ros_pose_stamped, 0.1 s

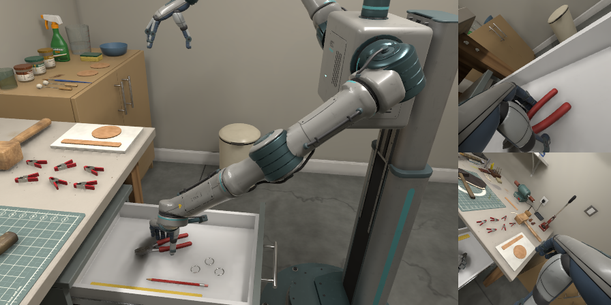R 575 -165 564, 0 0 -100, 100 10 0, 93, tips 15 -10 122, 21 103 119, 4 105 123, -13 105 119, -28 101 98. L 581 81 15, 7 4 -100, -36 93 1, 58, tips 15 -11 122, 21 -83 123, 4 -83 123, -13 -84 120, -27 -85 105. Camera 420 909 798, -2 -87 -49, -100 2 1
right_pose: {position: {x: 0.5754, y: -0.1655, z: 0.5645}, orientation: {x: 0.672, y: 0.740, z: 0.000, w: 0.001}}
right_gripper: {position: 0.0931}
right_thumb: {thumb_x: 0.0148, thumb_y: -0.0097, thumb_z: 0.1220}
right_index: {index_x: 0.0213, index_y: 0.1034, index_z: 0.1191}
right_middle: {middle_x: 0.0039, middle_y: 0.1051, middle_z: 0.1229}
right_ring: {ring_x: -0.0126, ring_y: 0.1054, ring_z: 0.1195}
right_little: {little_x: -0.0284, little_y: 0.1015, little_z: 0.0984}
left_pose: {position: {x: 0.5814, y: 0.0814, z: 0.0152}, orientation: {x: -0.181, y: 0.983, z: 0.014, w: 0.040}}
left_gripper: {position: 0.0575}
left_thumb: {thumb_x: 0.0149, thumb_y: -0.0108, thumb_z: 0.1222}
left_index: {index_x: 0.0211, index_y: -0.0832, index_z: 0.1232}
left_middle: {middle_x: 0.0041, middle_y: -0.0834, middle_z: 0.1231}
left_ring: {ring_x: -0.0126, ring_y: -0.0838, ring_z: 0.1196}
left_little: {little_x: -0.0274, little_y: -0.0851, little_z: 0.1054}

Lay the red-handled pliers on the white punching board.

right_pose: {position: {x: 0.5757, y: -0.1655, z: 0.5643}, orientation: {x: 0.672, y: 0.740, z: 0.000, w: 0.001}}
left_pose: {position: {x: 0.5813, y: 0.0813, z: 0.0146}, orientation: {x: -0.181, y: 0.983, z: 0.014, w: 0.040}}
left_gripper: {position: 0.0468}
left_thumb: {thumb_x: 0.0149, thumb_y: -0.0168, thumb_z: 0.1222}
left_index: {index_x: 0.0211, index_y: -0.0862, index_z: 0.1232}
left_middle: {middle_x: 0.0041, middle_y: -0.0714, middle_z: 0.1231}
left_ring: {ring_x: -0.0126, ring_y: -0.0718, ring_z: 0.1196}
left_little: {little_x: -0.0274, little_y: -0.0781, little_z: 0.1073}
